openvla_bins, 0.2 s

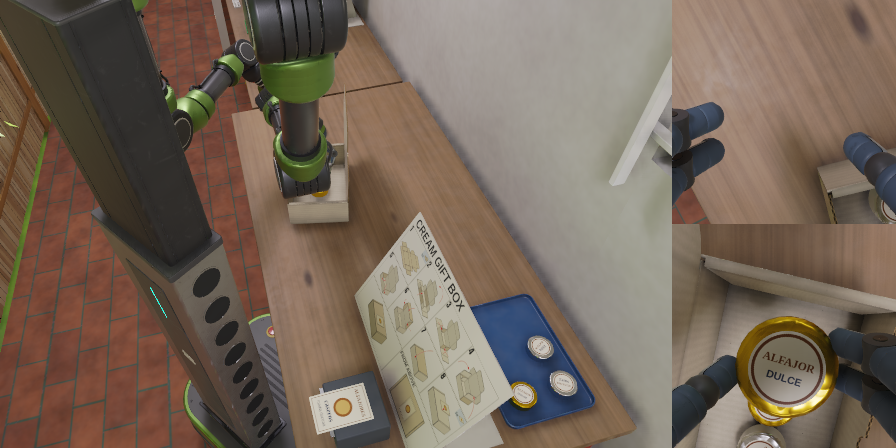R -54 -140 1361, 14 85 51, -94 27 -20, 49, tips 0 -33 145, 12 33 147, -12 34 146. L -166 -344 1515, 10 36 93, 95 24 -20, 69, tips 0 44 145, 12 -43 147, -12 -42 147. Base. Camera 1052, -4 -67 -74

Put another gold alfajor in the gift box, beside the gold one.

129 130 131 128 128 128 70 128 128 128 128 128 128 128 128 128 128 128 128 128 128 128 142 128 128 128 128 128 128 128 128 128 128 128 128
